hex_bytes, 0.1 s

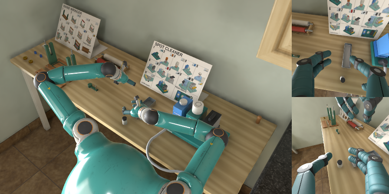R -85 1035 1017, -49 45 74, 83 -1 56, 40, tips 0 -29 146, 12 28 147, -12 28 147. L -93 974 1142, 34 78 53, 84 1 -55, 46, tips 0 32 145, 12 -31 147, -12 -31 146. Base. Camera 1219, 0 69 72, 100 0 0

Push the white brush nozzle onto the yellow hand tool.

7118058958CB8877B6AFA800800800800800800800800800800800800800800800A39800800800800800800800800800800800800
